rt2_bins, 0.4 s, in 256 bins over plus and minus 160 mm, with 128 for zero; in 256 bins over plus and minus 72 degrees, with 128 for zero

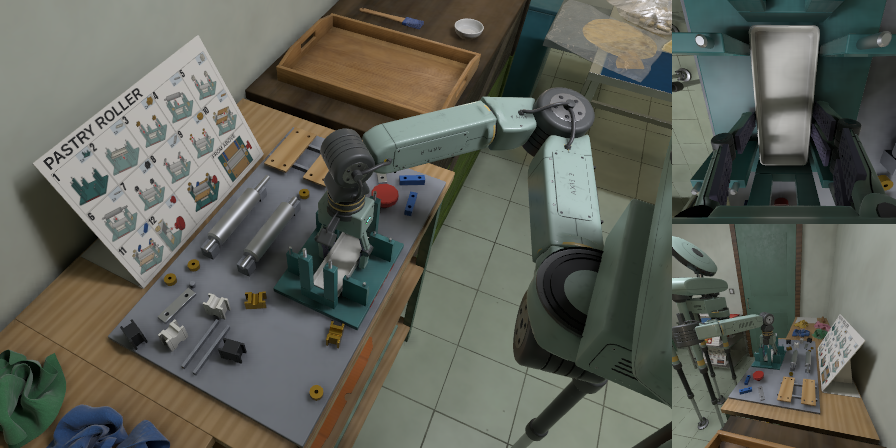R 601 -93 48, 0 0 -100, 100 0 0, 65. Camera 345 428 845, 29 -56 -77, -88 -47 0

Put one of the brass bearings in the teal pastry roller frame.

0 128 130 154 128 128 128 116
